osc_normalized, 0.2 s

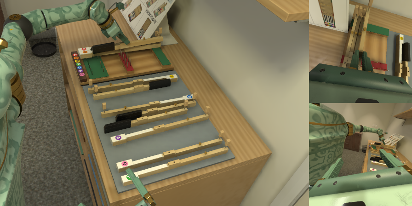R 395 -61 241, -41 91 -7, 83 41 38, 110. L 477 740 108, 62 17 -76, 26 -97 -1, 11. Base. Camera 399 -382 814, 16 71 -69, 99 -12 10

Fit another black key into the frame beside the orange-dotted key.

[0.000, 0.000, 0.000, 0.000, 0.000, 0.000, -1.00, 0.003, 0.003, -0.032, -0.012, 0.010, -0.001, 1.00, 0.000, 0.000, 0.000]
